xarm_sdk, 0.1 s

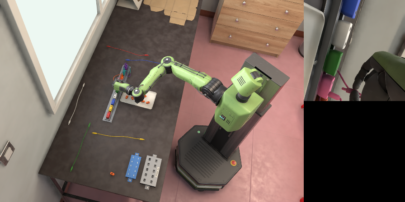R 347 -689 79, -55 -78 -31, 82 -58 1, 0, tips 18 38 107, 19 57 108, 6 45 62, -10 43 55. Base. Camera 1082 217 1669, -42 -34 -84, -72 69 7
arm.set_servo_cartesian([347.4, -688.6, 79.1, 178.8, 72.2, 53.7])
arm.set_gripper_position(0)
arm.move_thumb(17.8, 37.7, 106.5)
arm.move_index(19.5, 56.7, 107.9)
arm.move_middle(6.4, 45.4, 62.3)
arm.move_ring(-10.0, 43.2, 55.5)
base.move(0.0, 0.0, 0.0)

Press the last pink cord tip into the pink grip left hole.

arm.set_servo_cartesian([347.2, -689.1, 75.4, 178.7, 71.9, 53.8])
arm.move_thumb(19.9, 52.1, 98.0)
arm.move_index(21.4, 42.8, 98.2)
arm.move_middle(6.4, 45.4, 62.2)
arm.move_ring(-10.0, 42.7, 55.9)
